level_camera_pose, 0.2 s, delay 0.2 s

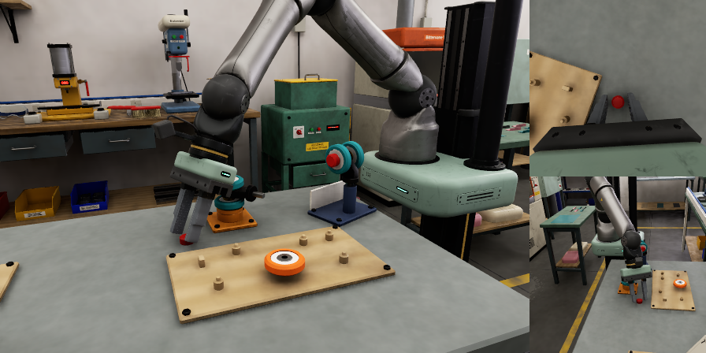R -134 263 568, -31 91 -29, -68 0 73, 35. Camera 285, -1 29 96, 100 2 0
R467566392469591471432500573035

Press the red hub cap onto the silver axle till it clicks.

R467563392468590470432500573035
